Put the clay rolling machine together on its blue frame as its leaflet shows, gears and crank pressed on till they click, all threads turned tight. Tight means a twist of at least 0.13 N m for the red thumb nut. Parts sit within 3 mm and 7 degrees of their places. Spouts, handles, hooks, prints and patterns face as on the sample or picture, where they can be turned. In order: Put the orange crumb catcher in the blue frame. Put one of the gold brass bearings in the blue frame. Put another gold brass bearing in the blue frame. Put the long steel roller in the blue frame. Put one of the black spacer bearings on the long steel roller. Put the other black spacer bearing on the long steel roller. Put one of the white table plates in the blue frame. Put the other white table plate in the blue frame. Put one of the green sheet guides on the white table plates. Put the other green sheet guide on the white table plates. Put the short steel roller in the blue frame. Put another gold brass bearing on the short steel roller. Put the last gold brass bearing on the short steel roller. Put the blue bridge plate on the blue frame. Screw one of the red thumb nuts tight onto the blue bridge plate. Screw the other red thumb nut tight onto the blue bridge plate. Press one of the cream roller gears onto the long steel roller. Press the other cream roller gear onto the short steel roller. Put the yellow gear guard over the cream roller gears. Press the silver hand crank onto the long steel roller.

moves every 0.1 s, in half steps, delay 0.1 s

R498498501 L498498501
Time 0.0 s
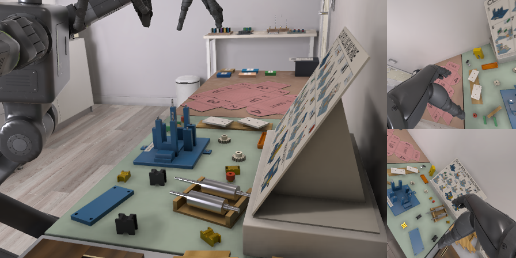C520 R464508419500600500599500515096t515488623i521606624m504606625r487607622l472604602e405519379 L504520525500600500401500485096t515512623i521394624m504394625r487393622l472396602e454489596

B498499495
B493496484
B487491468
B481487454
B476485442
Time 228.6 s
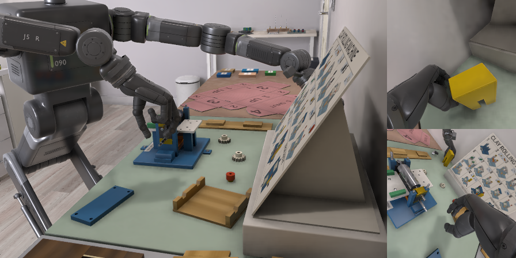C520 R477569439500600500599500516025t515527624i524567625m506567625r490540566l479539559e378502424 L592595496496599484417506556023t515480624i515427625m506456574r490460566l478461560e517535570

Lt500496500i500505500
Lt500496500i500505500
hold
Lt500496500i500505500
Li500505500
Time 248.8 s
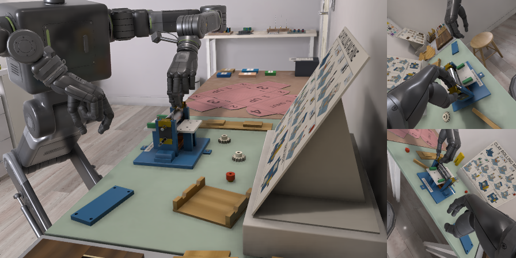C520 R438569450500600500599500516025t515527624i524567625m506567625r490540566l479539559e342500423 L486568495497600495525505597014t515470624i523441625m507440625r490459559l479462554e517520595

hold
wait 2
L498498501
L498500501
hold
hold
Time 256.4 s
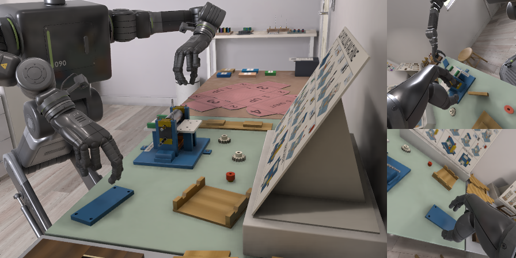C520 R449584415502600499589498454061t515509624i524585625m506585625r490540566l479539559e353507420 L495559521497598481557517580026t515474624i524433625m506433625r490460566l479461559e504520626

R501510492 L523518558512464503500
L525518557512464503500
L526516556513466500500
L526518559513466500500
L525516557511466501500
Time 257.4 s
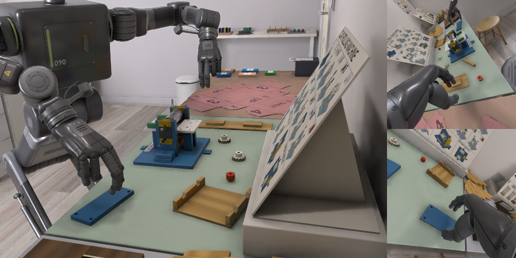C520 R449586414502600499587498451061t515509624i524585625m506585625r490540566l479539559e354508420 L508568550500600500502500600026t515474624i524433625m506433625r490460566l479461559e483516646

hold
hold
R497512500500502500500
R497526500
R499532498
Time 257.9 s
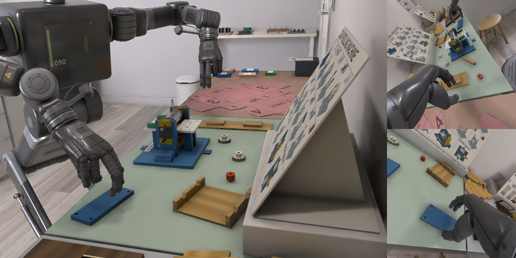C520 R449589413502600499587498450061t515509624i524585625m506585625r490540566l479539559e354509420 L508569550500600500502500600026t515474624i524433625m506433625r490460566l479461559e483516646

R499532498
R498530501
R498522501
R500512500
hold
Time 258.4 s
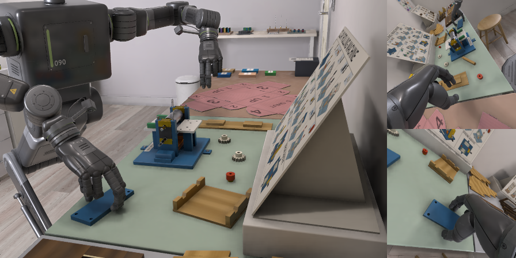C520 R449595413502600499587498450061t514509624i524585625m506585625r490540566l479539559e356514419 L508568550500600500502500600026t515474624i524433625m506433625r490460566l479461559e483516646

hold
R497500500t501504500i500497500m500497500
Rt501507500i500495500m500495500
Rt501506500
Rt500505500i500495500m500495500
Rt500505500i500495500m500495500
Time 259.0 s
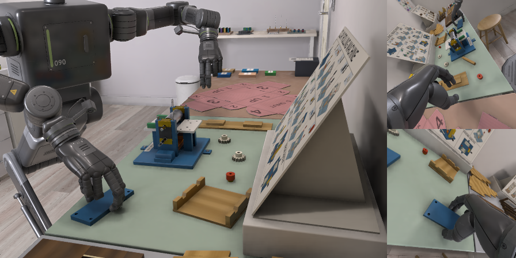C520 R449595413502600499587498451053t515512624i524580625m506580625r490540566l479539559e356514419 L508568550500600500502500600026t515474624i524433625m506433625r490460566l479461559e483516646

Ri500495500m500495500
Rt500501500i500499500m501500500
Rt501514498i499495499m500495498r500500499l500501499
Rt502527495i498489498m500489497r500500497l501501498
Rt503536491i498483497m499484495l501501497
Rr500500497
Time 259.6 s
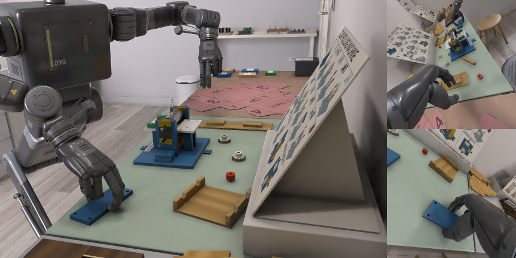C520 R449595413502600499587498450047t515514624i523577625m506577625r490540564l479539558e356514419 L508568550500600500502500600026t515474624i524433625m506433625r490460566l479461559e483516646

Rt503535491i499482496m499482495r500500497l500500498
Rl500500498
Rm500483495r500500497l500500498
Rl500501498
Rr499500498l502498500
hold
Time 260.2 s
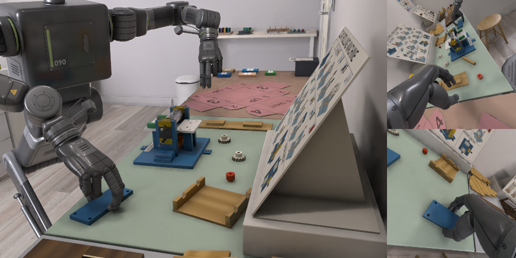C520 R449595413502600499587498450047t515515624i524576625m507576625r490540559l479540554e356514419 L508568550500600500502500600026t515474624i524433625m506433625r490460566l479461559e483516646

hold
hold
Rr500501499
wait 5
R499494498
R499486498
R500472500
R501460502e497474502
R503450508 L498498501500498500500
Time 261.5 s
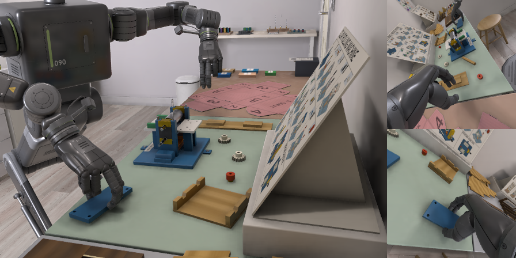C520 R449592413502600499587498450047t515514624i524576625m507576625r490540558l480538554e355511419 L508569550500600500502500600026t515474624i524433625m506433625r490460566l479461559e483516646

R506448518500498500500
R515446532500496500500 L497498500500500500500
R522448544500496500500 L497498500
R526450553500494500500e528470506
R529452559500494500500e531468507 Le500502500
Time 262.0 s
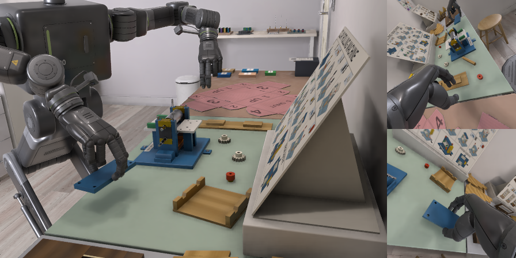C520 R453579421502600499588498453047t515514624i524576625m507576625r490540558l480538554e357503421 L508568550500600500501500600026t515474624i524433625m506433625r490460566l479461559e483516646

R532452566500494500500e536472507
R535454574500492500500e545474508
R538452574500492500500e548468513
R538454577502492499500e552464518
R538452577502492499500e554466521
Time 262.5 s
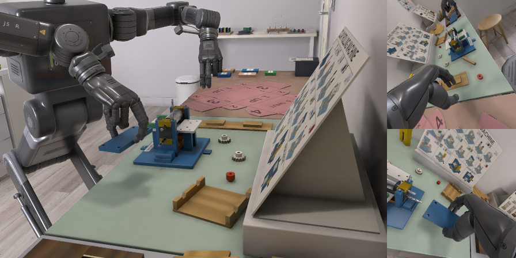C520 R463566440502600499591498459047t515514624i524576625m507576625r490540558l480538554e370495424 L508569550500600500501500600026t515474624i524433625m506433625r490460566l479461559e483516646

R537454576500492500500
R538452577500492500500
R538454577500492500500
R538458577502492499500e557470534
R539462579502492499500e557470537
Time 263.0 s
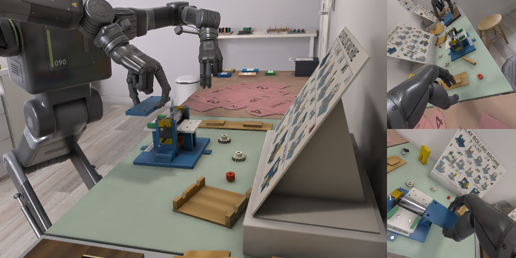C520 R474554462502600499594498466047t515514624i524576625m507576625r490540558l480538554e385487431 L508569550500600500501500600026t515474624i524433625m506433625r490460566l479461559e483516646

R539474582500492500500e561478539
R536494578500492500500e564490539
R526526556500494500500
R514550527502496499500
R503548508
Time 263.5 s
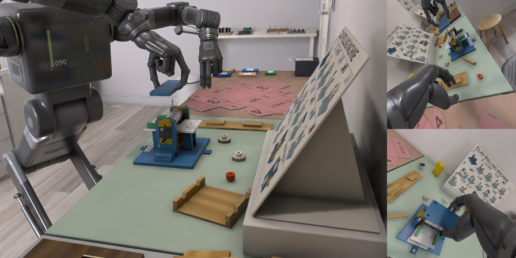C520 R483555481502600499596498472047t515514624i524576625m507576625r490540558l480538554e399487439 L508569550500600500501500600026t515474624i524433625m506433625r490460566l479461559e484516646

R497534500
R496514501
hold
hold
R499498498
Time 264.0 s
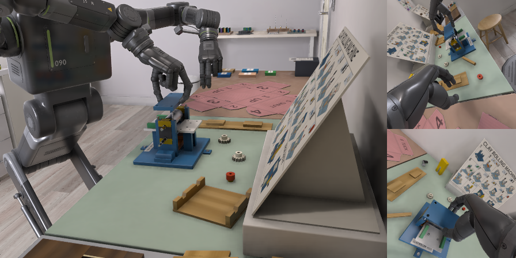C520 R483561482502600500596498473047t515514624i524576625m507576625r490540558l480538554e400490438 L508569550500600500501500600026t515474624i524433625m506433625r490460566l479461559e484516646

hold
R498502497498502501500
R499504496497502502500
R500508497
R499508498
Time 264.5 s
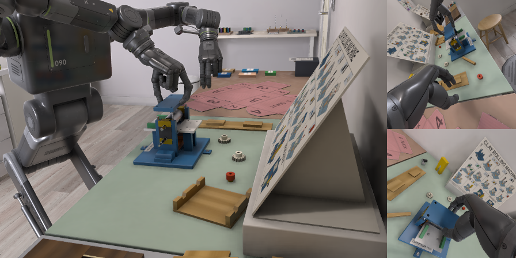C520 R484562481501600498596499472047t515514624i524576625m507576625r490540558l480538554e402490439 L508569550500600500501500600026t515474624i524433625m506433625r490460566l479461559e483516646

hold
hold
hold
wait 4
R497506500
R497514500
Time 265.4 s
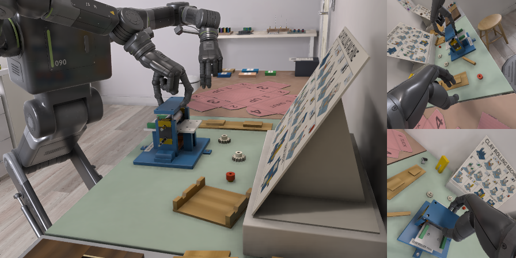C520 R484564481501600498596499472047t515514624i524576625m507576625r490540558l480538554e402491439 L508569550500600500501500600026t515474624i524433625m506433625r490460566l479461559e484516646

R497516500e507506502
R499512498e505500503
R499508498
R497506500
hold
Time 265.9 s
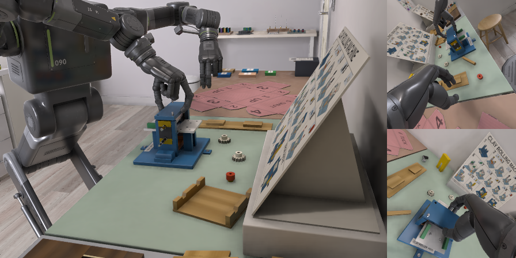C520 R484568481501600498596499472047t515514624i524576625m507576625r490540558l480538554e403493439 L508569550500600500501500600026t515474624i524433625m506433625r490460566l479461559e484516646

hold
R499500498t502527494i499487497m499487496l499500500
Rt501509499i500496499m500496499l499500500
R497500500t500499500i500501500m500501500l501500500
Rt500499500i500501500m500501500l501500500
Rt500499500i500502500m500502500
Rt500499500i500502500m500502500
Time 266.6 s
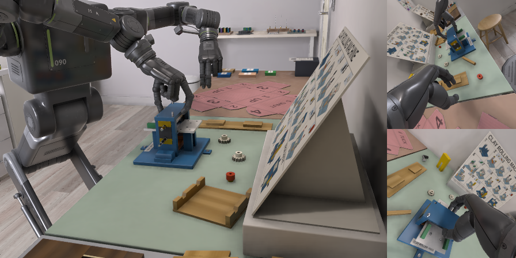C520 R484568481501600498596499472051t515512624i525578625m507578625r490541558l479538554e403493439 L508569550500600500501500600026t515474624i524433625m506433625r490460566l479461559e484516646

Rt500495500i500506500m500506500r500500501l500500501
Rt500493500i499509500m500509500r500499503l500500502
Rt500495500i499507500m500506500r500499506l500501504
Rt500498500r500500505
Rl500501503
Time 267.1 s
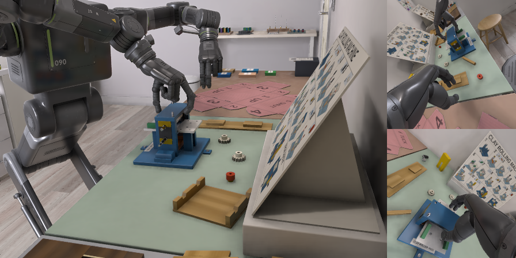C520 R484568481501600498596499472066t515506624i524587625m507586625r490540563l479538558e403493439 L508569550500600500501500600026t515474624i524433625m506433625r490460566l479461559e484516646

Rt500501500m499500500r500500502
Rr500500502
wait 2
R499482498 L498490491t500504500i500496500m500495500
R498466497 L498482478
R489458483500492500500 L501486456
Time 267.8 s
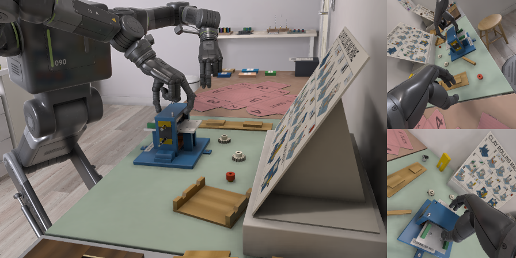C520 R484566481501600498596498472065t515507624i524587625m506586625r490540566l479539559e402491439 L508567549500600500501500600030t515476624i524431625m506431625r490460566l479461559e485516645

R480462465501484502500 L503496436
R471470444501476502500 L504504421
R466480430500468500500e425504460 L505508412
R461488424500464500500e419514459 L504510408
R460494420500464500500e418524460 L504512405
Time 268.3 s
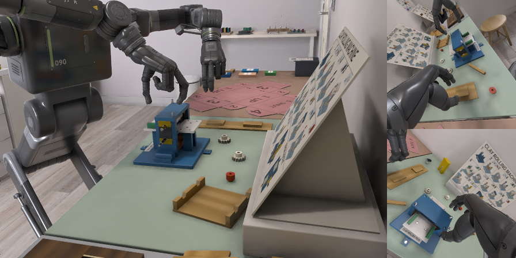C520 R477558468501600499600499493065t515507624i524587625m506586625r490540566l479539559e384491429 L509568529500600500501500600034t515478624i524429625m506428625r490460566l479461559e503521627

R459500418500462500500e427536466 L506512404
R457500419500462500500e435538472 L504512405
R457500419500462500500 L505512402e540512402
R457502419500462500500 L505512402e533508403
R457504419498460501500 L505512402
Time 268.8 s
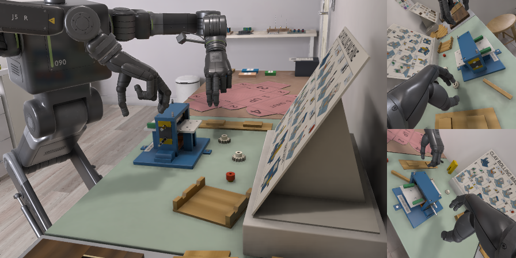C520 R467559445501600500596499527065t515507624i524587625m506586625r490540566l479539559e366502421 L512572502500600500501500600034t515478624i524429625m506428625r490460566l479461559e516525601

R459502418498460501500 L503512404
R459500418500460500500 L505512402
R457502419500462500500 L506512404
R458504421498462501500 L506512404
R458504421498462501500e517516499 L506512404
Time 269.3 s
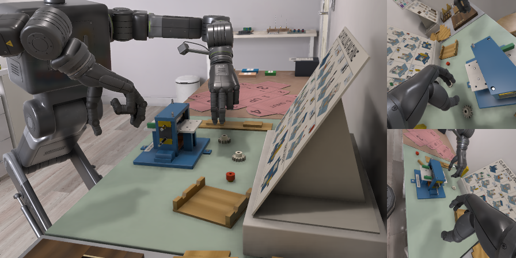C520 R456560423501600500581499559065t515507624i524587625m506586625r490540566l479539559e362513419 L513576475500600501501499600034t515478624i524429625m506428625r490460566l479461559e518529575

R461506421498460501500e530510502 L506512404e486506401
R462508423498462501500e540510502 L507512405e479504402
R464516432498466501500e545512505 L507512408e473506404
R469524441498472501500 L506514414
R483528465498482501500 L505514422
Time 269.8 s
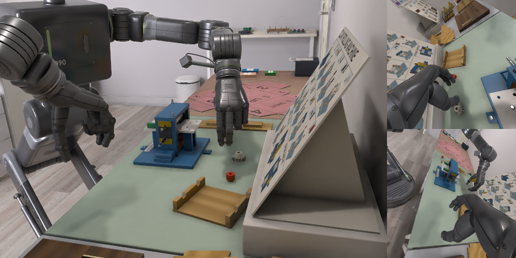C520 R445564402500600500556500583065t515507624i524587625m506586625r490540566l479539559e371516420 L515580449500600501501499600034t515478624i524429625m506428625r490460566l479461559e512531548

R491528489498492501500 L505514432
R497516500 L504514453
L502512473
L503508490
hold
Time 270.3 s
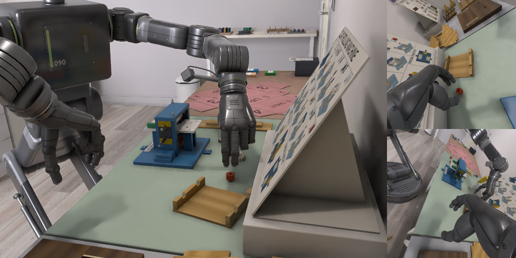C520 R444569398500600500551500586065t515507624i524587625m506586625r490540566l479539559e373518421 L516585434500600501501499600034t515478624i524429625m506428625r490460566l479461559e505533535

hold
hold
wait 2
R501496504
R501496507 L499498506
hold
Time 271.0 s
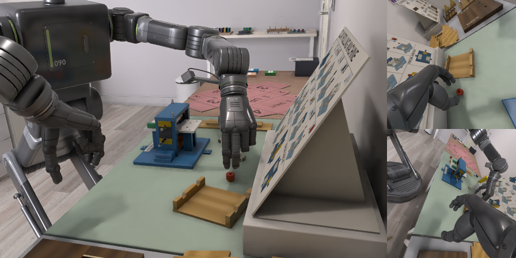C520 R444568398500600500551500586065t515507624i524587625m506586625r490540566l479539559e373518421 L517585434500600500501500600034t515478624i524429625m506428625r490460566l479461559e505533536

hold
hold
L500510503
L500524503
L500530503
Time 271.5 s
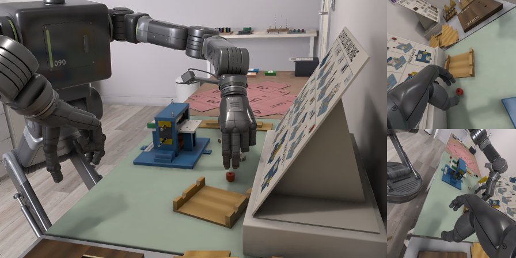C520 R444568399500600500551500586065t515507624i524587625m506586625r490540566l479539559e373518421 L517587435500600500501500600034t515478624i524429625m506428625r490460566l479461559e505535536

L500530503
L500526503
L500524503
L500512503
hold
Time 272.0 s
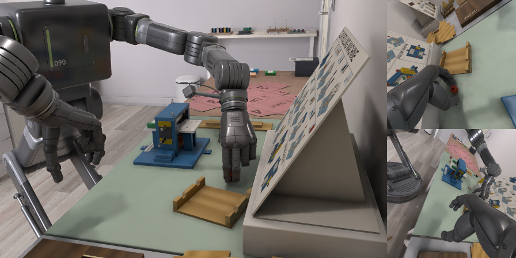C520 R444568399500600500551500586065t515507624i524587625m506586625r490540566l479539559e373518421 L517595435500600500501500600034t515478624i524429625m506428625r490460566l479461559e504538535

hold
hold
Lt500496500i500504500m500505500
hold
Li500504500
Lt500497500i500504500m500505500
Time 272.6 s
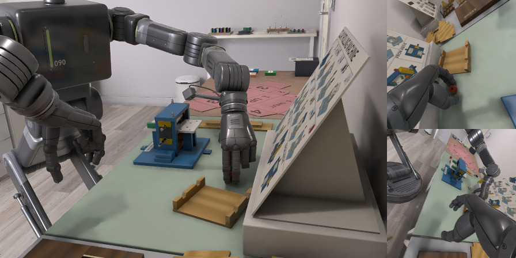C520 R444568399500600500551500586065t515507624i524587625m506586625r490540566l479539559e373518421 L517595435500600500501500600026t515474624i524433625m506433625r490460566l479461559e504538535

Lt500497500i500504500
Li500504500m500505500
Lt500497500i500504500m500505500
Lt500497500i500504500m500505500
Lt500497500i500504500m500505500
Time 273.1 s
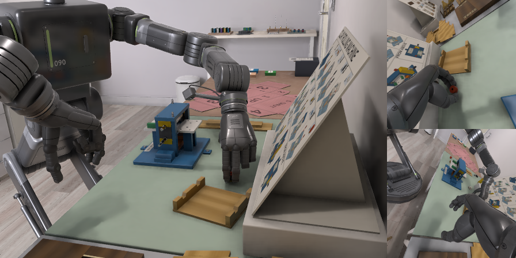C520 R444568399500600500551500586065t515507624i524587625m506586625r490540566l479539559e373518421 L517595435500600500501500600016t515471624i524439625m506440625r490460566l479461559e504538535

Lt500501500i500505500m500501500
Li500503500m500499500
Lt501491498i499503499m500504498r500500499
Lt502482495i498505498m500508497r500500497l500500497
Lt501486496i499504498m500506497l501500497
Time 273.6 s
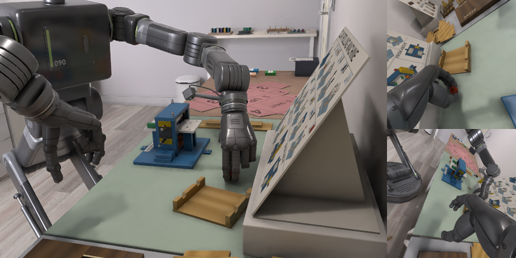C520 R444568399500600500551500586065t515507624i524587625m506586625r490540566l479539559e373518421 L517595435500600500501500600013t515470624i524441625m506442625r490460565l478461558e504538535

Lt501486496i499506497m500507497r500500497
Lt501486496i499507497r500500497l501499498
Ll501499498
Lr500500497l500500498
Lr500500497l500500498
Ll501502500
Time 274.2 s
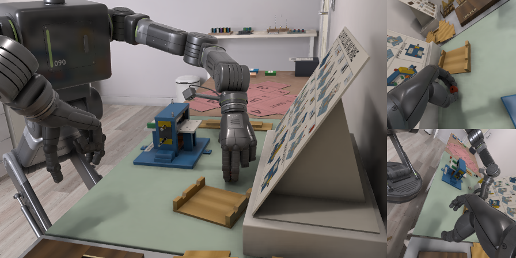C520 R444568399500600500551500586065t515507624i524587625m506586625r490540566l479539559e373518421 L517595435500600500501500600013t516469624i524441625m507442625r491460560l479460554e504538535

hold
hold
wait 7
L500490503
L500484503
L498474504500498500500
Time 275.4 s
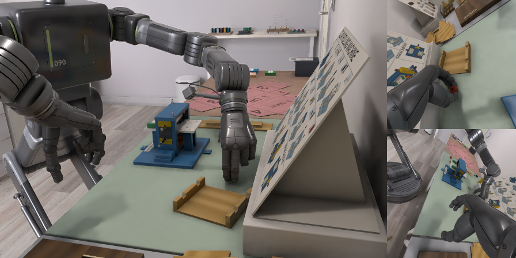C520 R444568399500600500551500586065t515507624i524587625m506586625r490540566l479539559e373518421 L517594435500600500501500600013t516469624i524441625m507442625r491460559l480462554e504538535

L493464508500494500500e512476509
L482454519500484500500
L471450531500474500500
L466450537500468500500
L462450540498466501500
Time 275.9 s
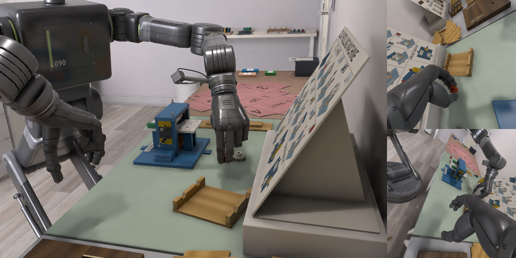C520 R444568399500600500551500586065t515507624i524587625m506586625r490540566l479539559e373518420 L511582440501600500484500599013t516469624i524441625m507442625r491460559l480462554e510530543

L461450541500466503500
L461450538501464502500
L461452538501464502500
R500498503 L461452538500464500500
L461454538500464500500e500468500
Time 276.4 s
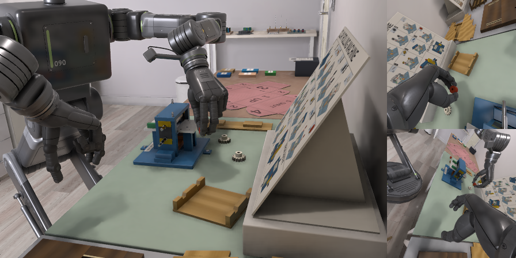C520 R444568399500600500551500586065t515507624i524587625m506586625r490540566l479539559e373518420 L501569450500600500452501588013t516469624i524441625m507442625r491460559l480462554e513522549

L461454538501464502500
L460456539501464502500
L460458539501466502500
L461460538501466502500
L461466538503466500500
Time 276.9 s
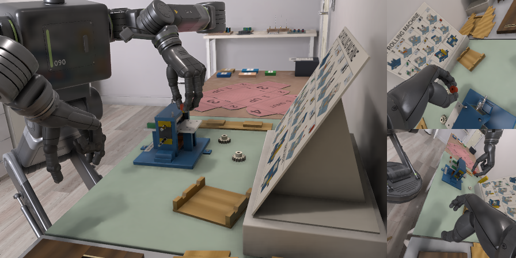C520 R444569399500600500551500586065t515507624i524587625m506586625r490540566l479539559e373518421 L490558461500600499426501567013t516469624i524441625m507442625r491460559l480462554e512515547

L464484536503468500500
L468502530501472502500e490490480
L481518518501482502500e494502487
L493522508
L498516504
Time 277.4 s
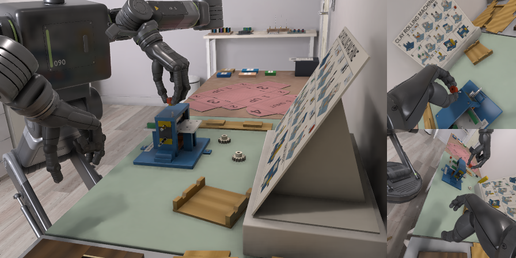C520 R444569399500600500551500586065t515507624i524587625m506586625r490540566l479539559e373519421 L484559467500600500414500551013t516469624i524441625m507442625r491460559l480462554e510514543

L500504503
hold
hold
L501502502503500498500
L503508500503500495500
L503510500502500496500
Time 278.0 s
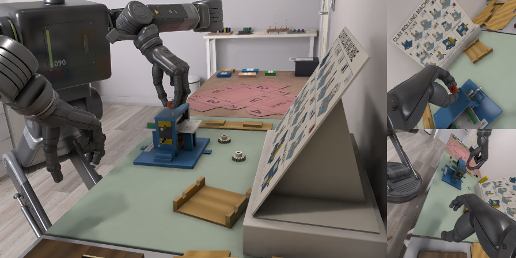C520 R444568399500600500551500586065t515507624i524587625m506586625r490540566l479539559e373518421 L484561466501600502414500551013t516469624i524441625m507442625r491460559l480462554e510515542

L502510503
L500508503
L500508503
L500508503
L500508503
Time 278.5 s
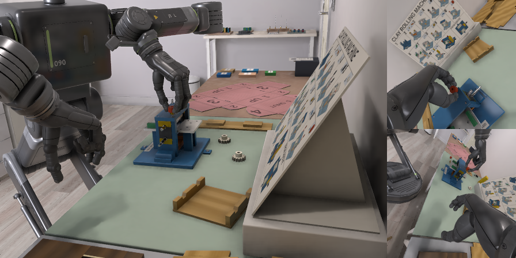C520 R444568399500600500551500586065t515507624i524587625m506586625r490540566l479539559e373518421 L484564466502600502414501551013t516469624i524441625m507442625r491460559l480462554e510516542

L500504503
hold
hold
L501502502500510500500
L501502502500522500500
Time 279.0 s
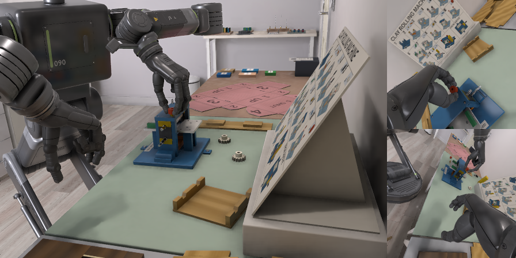C520 R444568399500600500551500586065t515507624i524587625m506586625r490540566l479539559e373518421 L484565466502600502415501553012t516469624i524441625m507442625r491460559l480462554e510517542

L500500503500530500500
L500502503500532500500
L500502503500534500500
L500500503500534500500e511498527
L500502503500534500500
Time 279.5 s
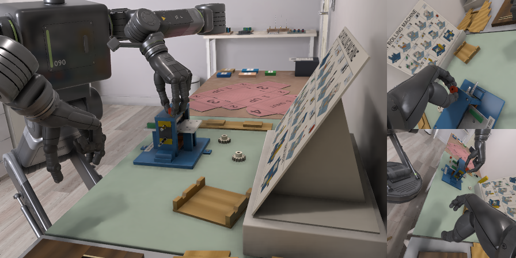C520 R444569399500600500551500586065t515507624i524587625m506586625r490540566l479539559e373519421 L484565466503600501434501576012t516469624i524441625m507442625r491460559l480462554e513517549

L500502503500534500500
L500500503500534500500
L500500503500534500500
L500502503500530500500
L500502503500526500500
